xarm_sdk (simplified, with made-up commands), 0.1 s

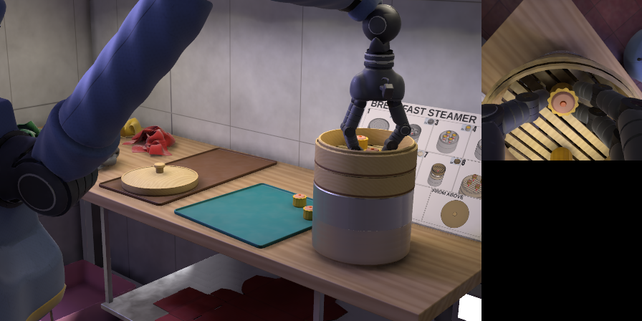R 390 -808 1064, -1 1 -100, -39 92 1, 27, tips 0 -26 176, 15 23 178, -15 23 178. Base. Camera -1017 -1061 1455, 89 35 -28, 37 -93 0
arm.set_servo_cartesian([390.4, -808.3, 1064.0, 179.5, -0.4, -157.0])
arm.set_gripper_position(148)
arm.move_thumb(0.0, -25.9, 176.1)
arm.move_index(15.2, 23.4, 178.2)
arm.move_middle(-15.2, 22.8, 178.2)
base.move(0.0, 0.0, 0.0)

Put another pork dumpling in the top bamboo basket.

arm.set_servo_cartesian([390.6, -808.5, 1064.4, 179.5, -0.4, -157.0])
arm.set_gripper_position(65)
arm.move_thumb(0.0, -24.9, 175.6)
arm.move_index(15.2, 21.4, 177.7)
arm.move_middle(-15.2, 21.3, 177.7)
base.move(0.1, 0.0, 0.0)
